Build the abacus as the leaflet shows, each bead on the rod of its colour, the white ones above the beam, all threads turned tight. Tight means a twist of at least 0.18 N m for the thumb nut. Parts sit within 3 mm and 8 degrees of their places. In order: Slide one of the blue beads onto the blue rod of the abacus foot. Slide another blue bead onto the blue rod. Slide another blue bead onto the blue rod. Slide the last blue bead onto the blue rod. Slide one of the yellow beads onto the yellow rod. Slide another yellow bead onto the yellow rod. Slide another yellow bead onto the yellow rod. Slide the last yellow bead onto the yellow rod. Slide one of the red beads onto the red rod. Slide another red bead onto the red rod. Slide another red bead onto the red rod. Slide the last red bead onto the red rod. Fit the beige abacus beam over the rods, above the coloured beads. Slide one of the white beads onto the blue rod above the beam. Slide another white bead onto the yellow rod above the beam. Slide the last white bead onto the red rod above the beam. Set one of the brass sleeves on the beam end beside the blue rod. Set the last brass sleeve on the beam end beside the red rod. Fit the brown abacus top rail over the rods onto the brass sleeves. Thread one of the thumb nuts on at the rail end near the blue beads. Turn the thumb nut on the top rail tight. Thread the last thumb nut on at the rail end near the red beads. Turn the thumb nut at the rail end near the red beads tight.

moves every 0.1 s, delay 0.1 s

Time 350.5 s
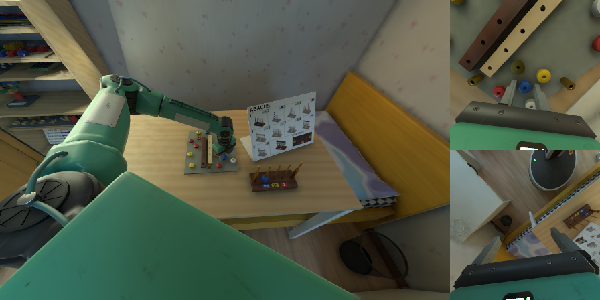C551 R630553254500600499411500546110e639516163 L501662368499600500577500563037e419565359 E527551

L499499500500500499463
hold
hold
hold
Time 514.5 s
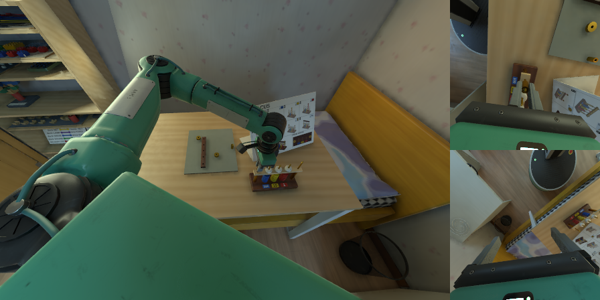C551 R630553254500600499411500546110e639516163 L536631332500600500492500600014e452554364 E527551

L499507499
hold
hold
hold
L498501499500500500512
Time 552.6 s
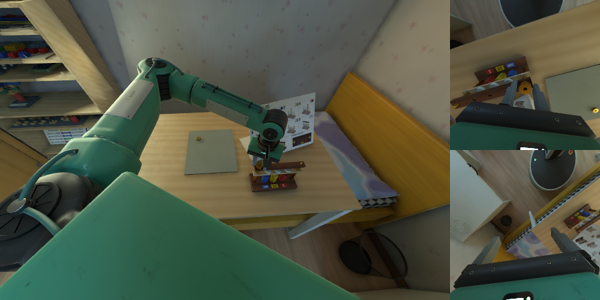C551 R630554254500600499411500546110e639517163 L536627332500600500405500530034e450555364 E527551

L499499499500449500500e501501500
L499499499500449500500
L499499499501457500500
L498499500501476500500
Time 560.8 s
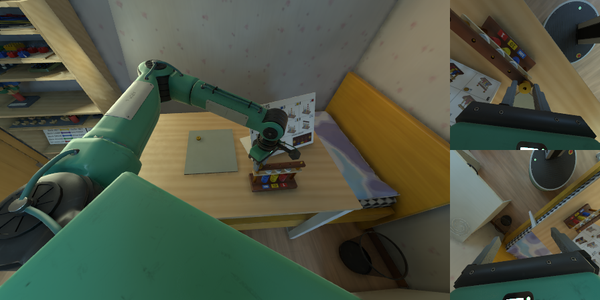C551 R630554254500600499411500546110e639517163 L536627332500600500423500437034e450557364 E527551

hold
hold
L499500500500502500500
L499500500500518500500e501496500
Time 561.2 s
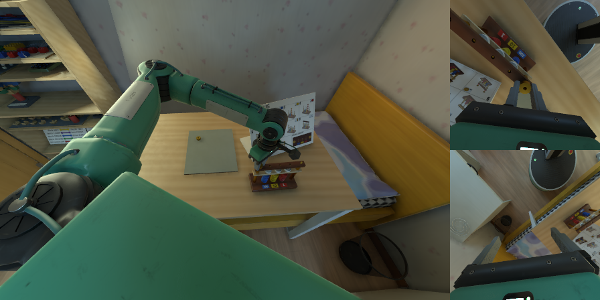C551 R630554254500600499411500546110e639517163 L536627332500600500422499437024e450557364 E527551

L498500500500538499500
L499500500500549500500
L499500500500551500500
L499500500500552500500e501498500
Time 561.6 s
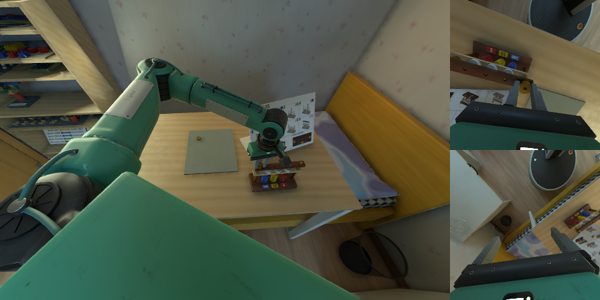C551 R630554254500600499411500546110e639517163 L536627332500600500401500490024e451556364 E527551

L499500500500552500500
L499500500500551500500e501497500
L499500500499551500500
L499500500499552500500
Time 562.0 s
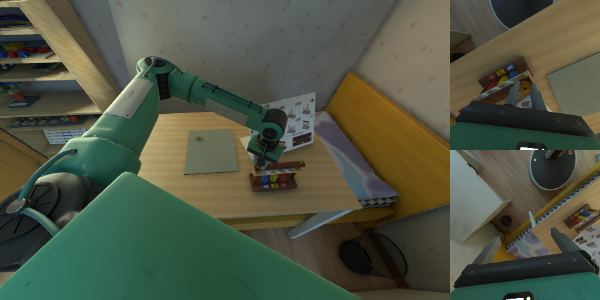C551 R630554254500600499411500546110e639517163 L536627332500600500422500563024e451555364 E527551

L499500500500552500500e501498500
L499500500500552500500
L499500500500552500500
L499500499500552500500
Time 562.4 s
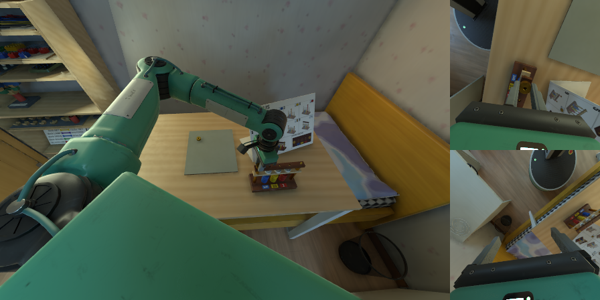C551 R630555254500600499411500546110e639517163 L536628332500600500490500599024e451554364 E527551

L499500499500552500500e504497499
L499500499500551501500
L499500499500551501500
L499500499500552500500
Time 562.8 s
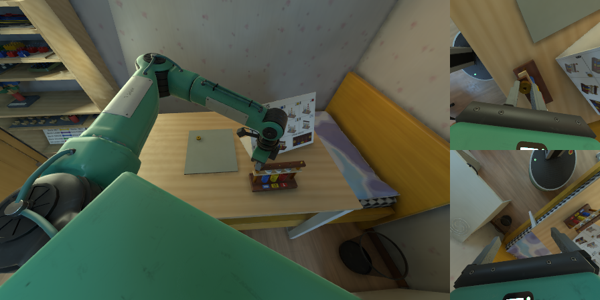C551 R630553254500600499411500546110e639517163 L536626332500600500563500578024e451552364 E527551

L499500499499552500500e501497500
L499500499499552500500
L499500499500552500500
L499500499500552501500
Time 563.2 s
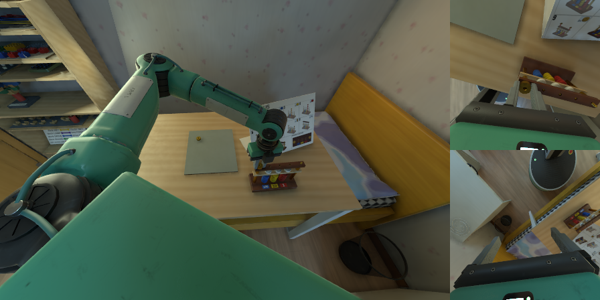C551 R630554254500600499411500546110e639517163 L536627332500600500599500510024e451552364 E527551

L499500499499552501500
L499500499499552501500e502498500
L499500499500551500500
L498500499500551500500
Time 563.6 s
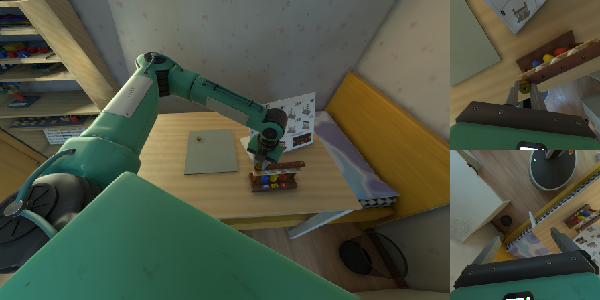C551 R630554254500600499411500546110e639517163 L536627332500600500578500437024e451552364 E527551

L498500499500552500500e500499500
L498500499500552500500
L498500499500550500500
L498500499500534500500
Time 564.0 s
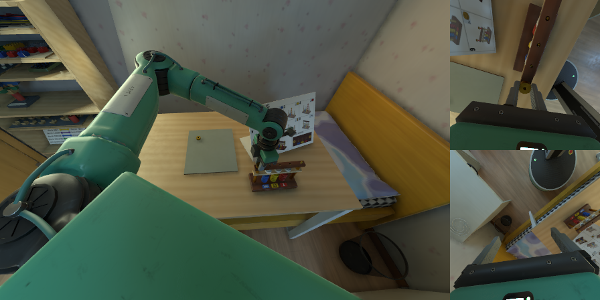C551 R630553254500600499411500546110e639516163 L536626332500600500511500401024e451551364 E527551

L498500499500514500500
hold
hold
L498500499500499500510
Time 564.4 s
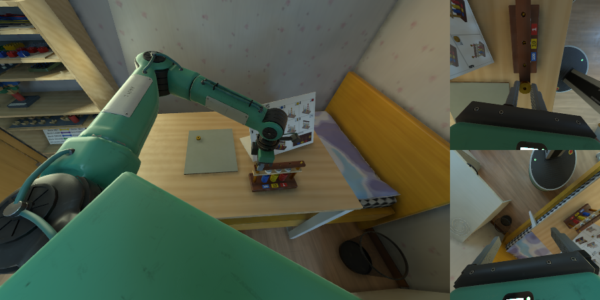C551 R630553254500600499411500546110e639516163 L536626332500600500489500401024e451551364 E527551

hold
hold
hold
L499499500500492500500e501497500
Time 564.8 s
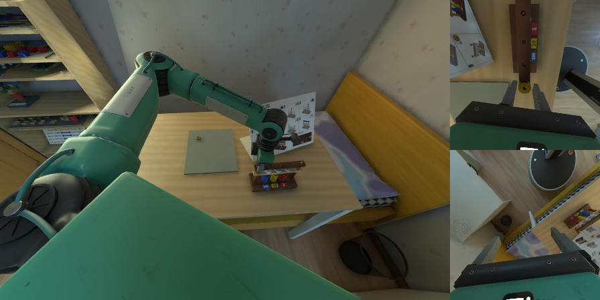C551 R630553254500600499411500546110e639516163 L536627332500600500489500401034e451551364 E527551

L499499500500472500500
L499499500500455500500
L499500500500449500500e501501500
L499500500500448500500
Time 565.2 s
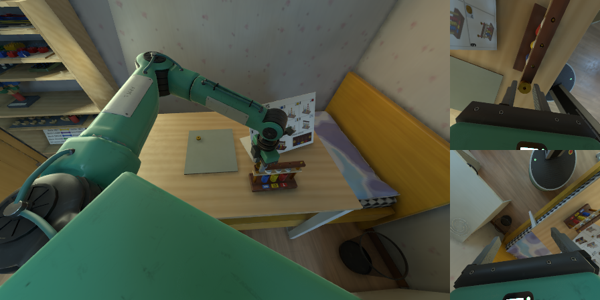C551 R630553254500600499411500546110e639516163 L536627332500600500537500407034e451551364 E527551

L499499499500448500500
L498499499501449500500e501501500
L498499500501449500500
L499499500500448500500e501500500
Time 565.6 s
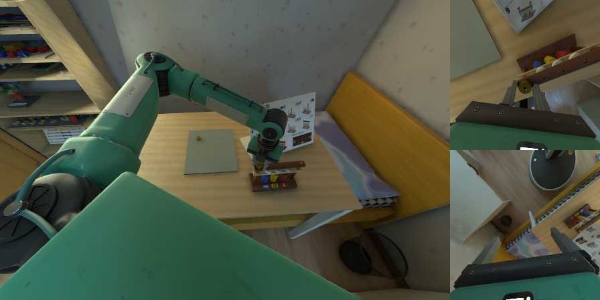C551 R630553254500600499411500546110e639516163 L536627332500600500592500460034e451552364 E527551

L499500499500448500500
L499499499501448500500
L499499500501449500500e501501500
L499499500500449499500
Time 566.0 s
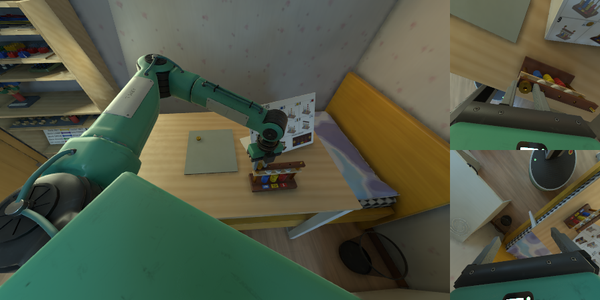C551 R630554254500600499411500546110e639517163 L536627332499600500593500537034e451553364 E527551

L499499499500448499500
L498499500500448500500e500502500
L498500500500448500500
L499500499500449500500e501501500
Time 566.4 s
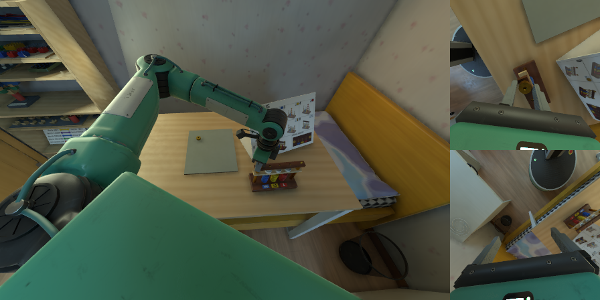C551 R630554254500600499411500546110e639517163 L536627332500600500540500592034e451553364 E527551

L499499499500449500500
L499499500500448500500
L498500500500448500500e500501500
L498499499500449500500
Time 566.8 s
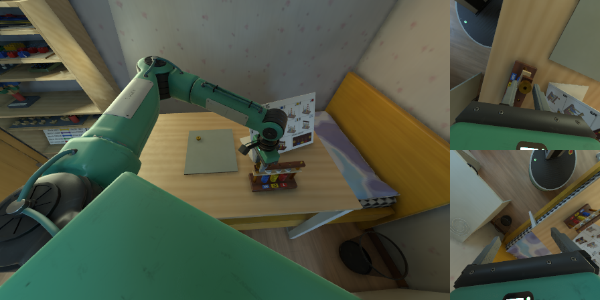C551 R630554254500600499411500546110e639517163 L536627332500600500463500593034e451554364 E527551

L499499499501449500500
L499500499501448500500
L499499500500448500500e500502500
L498499500500448499500
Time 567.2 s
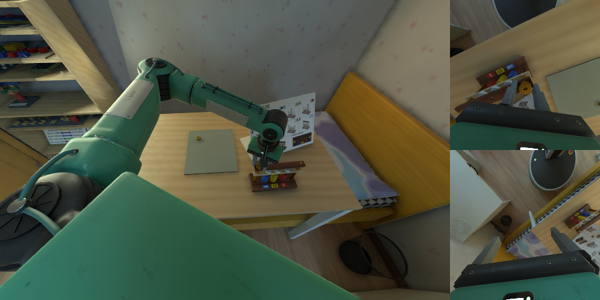C551 R630554254500600499411500546110e639517163 L536627332499600500408499540034e451555364 E527551

L498499500500448499500e498501500
L499499499500449500500
L499499499500449500500
L499500499501457500500
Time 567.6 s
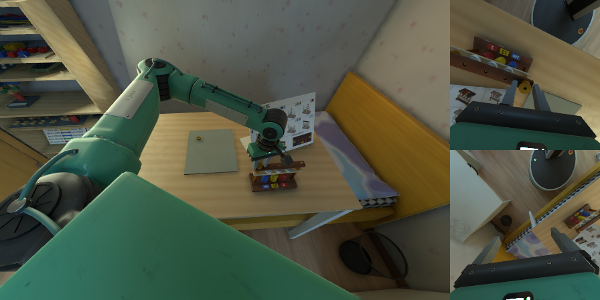C551 R630554254500600499411500546110e639516163 L536627332500600500407500464034e450556364 E527551

L499500500501476500500e501500501
hold
hold
L498499499500501500466
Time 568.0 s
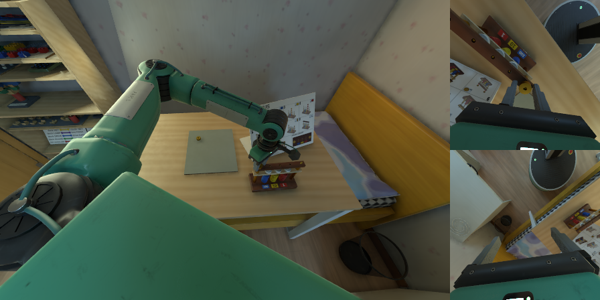C551 R630554254500600499411500546110e639517163 L536627332500600500422500437034e451556364 E527551

hold
hold
hold
L499499500500508500500
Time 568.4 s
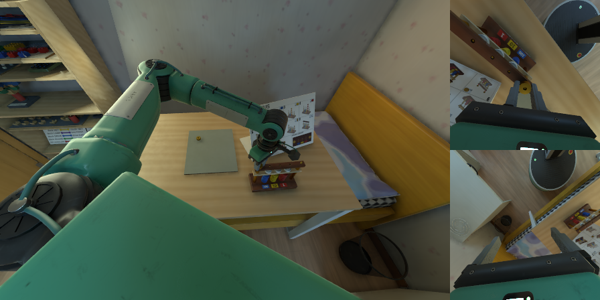C551 R630554254500600499411500546110e639517163 L536627332500600500422500437024e450556364 E527551

L499499500500528500500
L499499500499544500500e500497500
L499499500499550500500
L499499500500552500500
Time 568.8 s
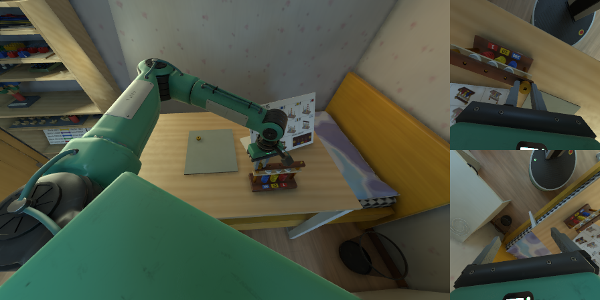C551 R630554254500600499411500546110e639517163 L536627332500600500402500480024e451556364 E527551

L499499500500552500500e500499500
L499499500499552500500
L499500500499552500500e501496500
L499500500500551500500
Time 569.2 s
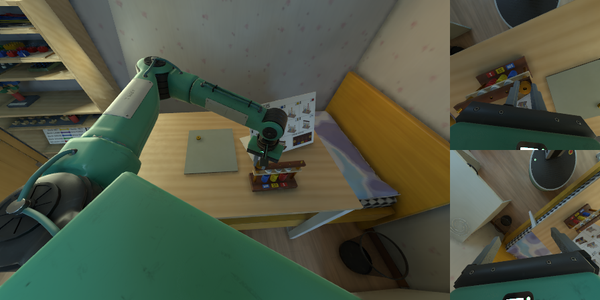C551 R630553254500600499411500546110e639516163 L536627332500600500417500555024e450555364 E527551

L499500500500551500500
L499500500500552501500
L499500499500552501500
L500500499500552500500e502496500
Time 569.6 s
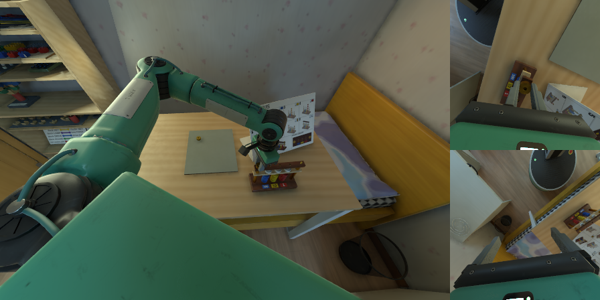C551 R630554254500600499411500546110e639517163 L536627332500600500480500598024e451554364 E527551

L500500499500552500500
L499500499500551500500
L499500499500551500500
L499500499500552501500e502498500
